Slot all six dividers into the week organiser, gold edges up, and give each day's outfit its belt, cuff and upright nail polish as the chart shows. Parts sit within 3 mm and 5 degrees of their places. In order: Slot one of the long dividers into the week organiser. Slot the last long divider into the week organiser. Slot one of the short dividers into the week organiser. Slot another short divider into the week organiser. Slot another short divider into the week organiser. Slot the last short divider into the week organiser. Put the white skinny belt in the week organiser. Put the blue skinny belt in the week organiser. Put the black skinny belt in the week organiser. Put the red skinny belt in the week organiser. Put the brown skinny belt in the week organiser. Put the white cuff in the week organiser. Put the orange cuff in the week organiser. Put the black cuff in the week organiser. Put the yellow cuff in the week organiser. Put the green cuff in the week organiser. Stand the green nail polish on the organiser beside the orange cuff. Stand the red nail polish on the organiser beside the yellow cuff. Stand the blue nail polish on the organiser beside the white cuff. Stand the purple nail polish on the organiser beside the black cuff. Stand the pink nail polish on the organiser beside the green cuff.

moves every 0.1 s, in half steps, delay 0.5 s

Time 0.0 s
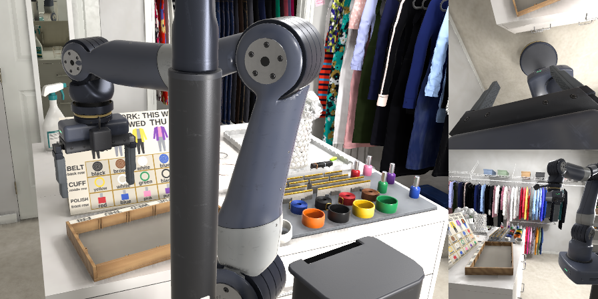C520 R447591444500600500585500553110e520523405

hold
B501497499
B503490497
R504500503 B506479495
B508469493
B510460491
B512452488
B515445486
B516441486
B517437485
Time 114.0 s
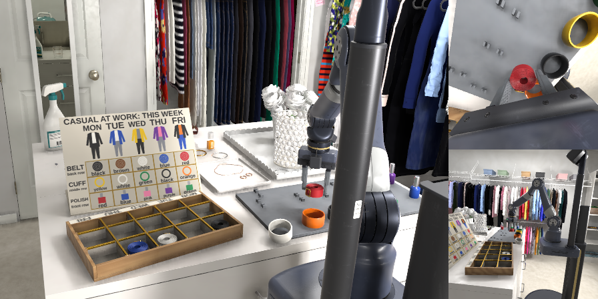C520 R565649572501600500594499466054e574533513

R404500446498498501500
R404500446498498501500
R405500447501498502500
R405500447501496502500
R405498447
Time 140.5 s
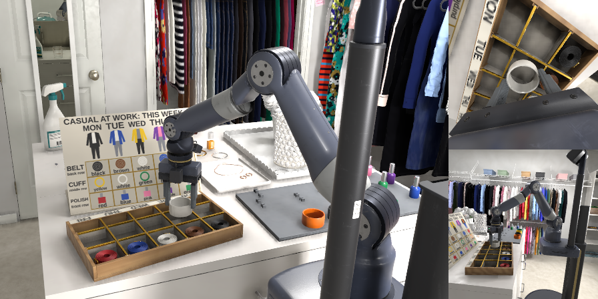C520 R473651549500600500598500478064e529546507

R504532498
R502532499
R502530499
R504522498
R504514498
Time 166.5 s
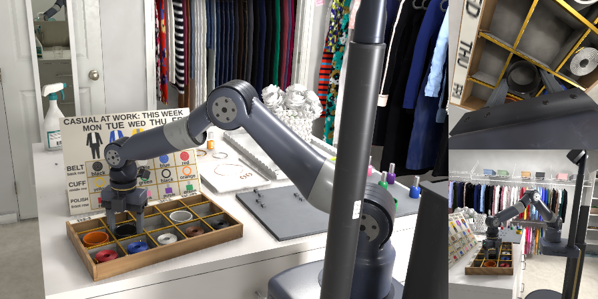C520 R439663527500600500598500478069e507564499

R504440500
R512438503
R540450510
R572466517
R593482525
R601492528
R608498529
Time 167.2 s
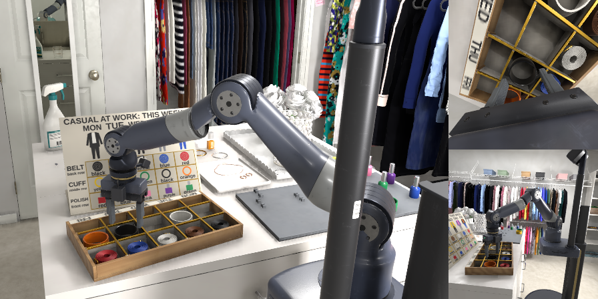C520 R440652527500600500598500478069e511559498

R608498527500500500503
R608500527
R608500527
R603500527501500497500
R607500530501500497503
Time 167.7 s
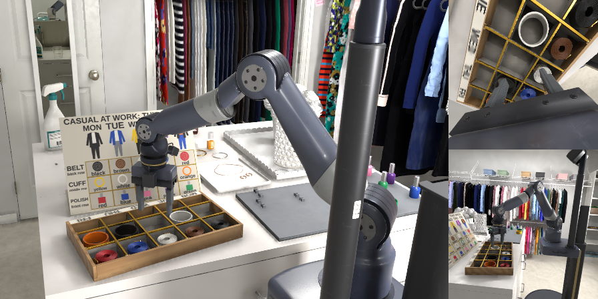C520 R466647535499600500598501478069e526545499

R608500529
R608500527
R608500527
R608500529500500500503
R607500530
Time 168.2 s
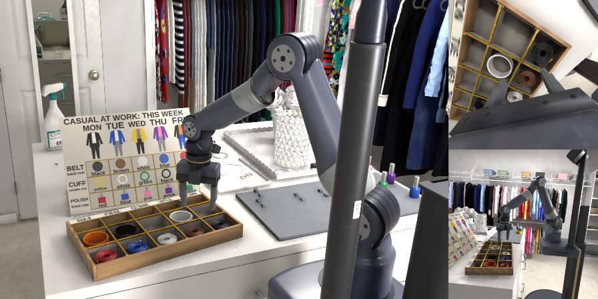C520 R492648542500600500598500478075e542536500

R607500530
R608502527
R608500527
R606500528
R607502530499500498503
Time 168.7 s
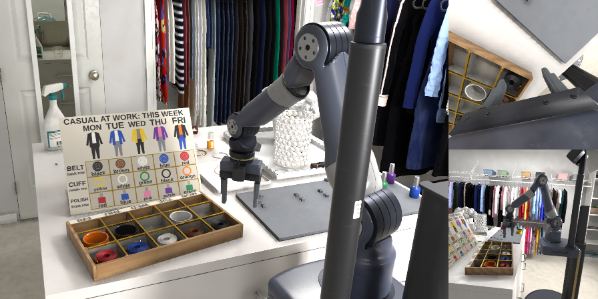C520 R521648550499600500598501478078e556531501

R607502530
R604502529
R606500528
R608502529
R608502529
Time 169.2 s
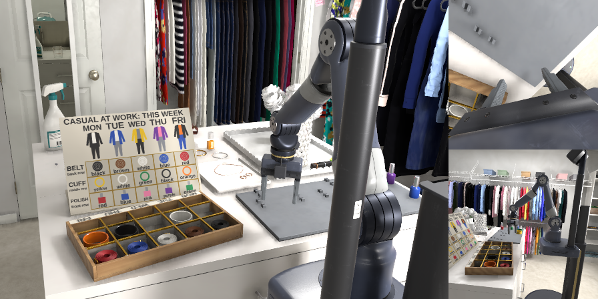C520 R552649558499600500598501478081e568529503

R605502530
R605502530
R604502529
R601504528
R594508527
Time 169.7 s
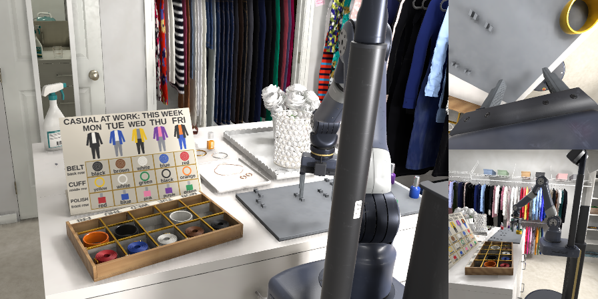C520 R578650565499600500598501478081e578530507

R569514521
R544516513
R518510505
R504504500
hold
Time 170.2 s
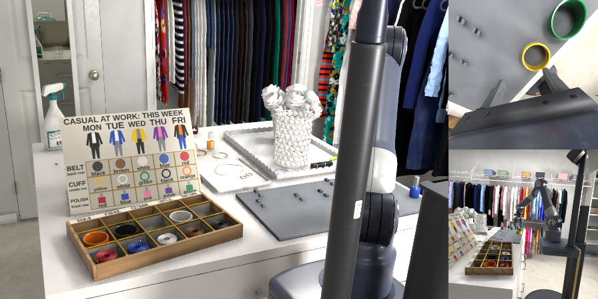C520 R608651573500600500598500478081e590535514

hold
hold
hold
hold
R497500499
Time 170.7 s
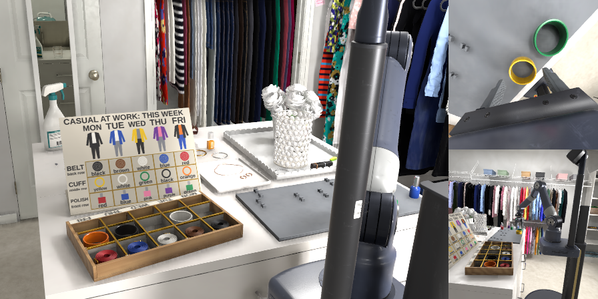C520 R611653574500600500598500478081e593537516

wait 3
R502514499
R502528499
R500532500
R499526498
R499520498
R499514498
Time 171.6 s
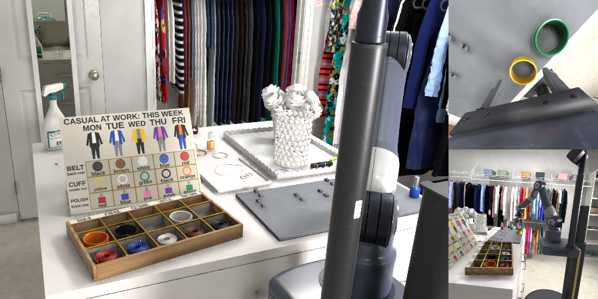C520 R611654574500600500598500478081e593537517

R500508500
hold
hold
R501498497501500502460
R501498497501500502460
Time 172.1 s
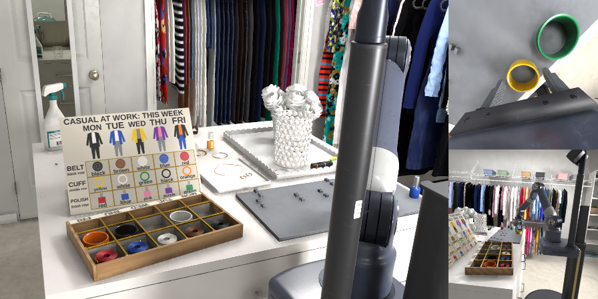C520 R611662574500600500598500478081e594540521

R499500498500500500460
R500500500500500500460
R500500500500500500460
R500500500500500500490
R499500498500500500490
R499500498500500500490
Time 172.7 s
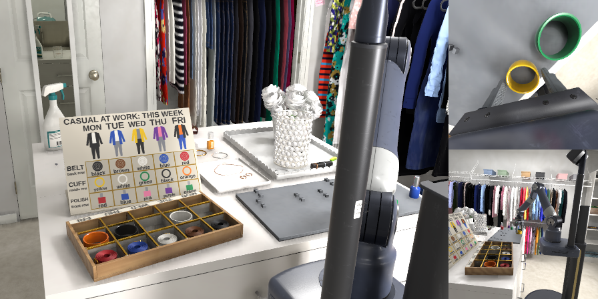C520 R611662574499600500598501478067e594540521

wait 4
R499480498
R499458498
R493446499
R481446498
R451456494
R420470489
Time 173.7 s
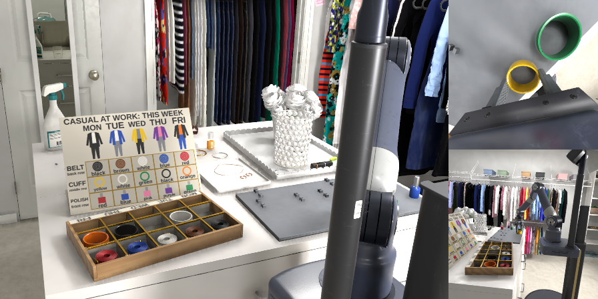C520 R611661574499600500598501478064e594539520

R402486489
R392494486500500500500
R392498486
R392500486
R392500486
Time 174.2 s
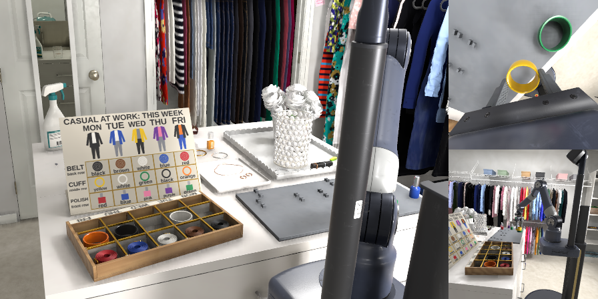C520 R604649573500600500598500478064e587534512

R392500486
R394500486
R393500488
R393500488
R392500486
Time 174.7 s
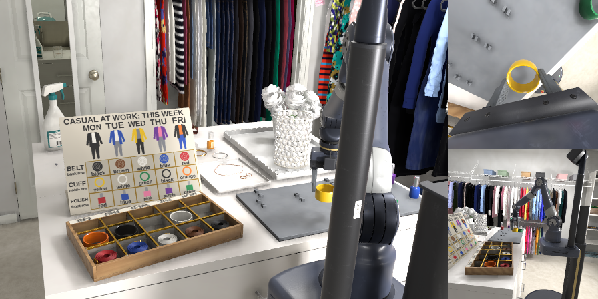C520 R575648570500600500598500478064e576531509

R394500486
R393500488
R393500488
R392500486
R392500486
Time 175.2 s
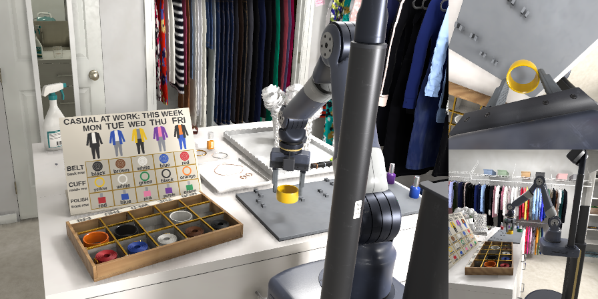C520 R545648566500600500598500478064e564532508

R395500487
R399502488
R406506489
R431512490
R457516494
